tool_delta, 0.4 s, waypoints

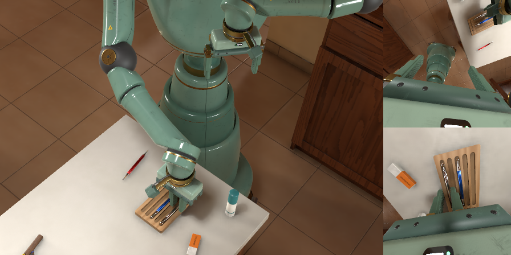R 41 1290 823, 1 100 0, -79 1 62, 18. L 157 1015 1042, 0 100 0, -98 0 -21, 110. Camera 2125, 5 77 64, 100 -6 0

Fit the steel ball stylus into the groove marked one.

R500500442500500500500 L500500500
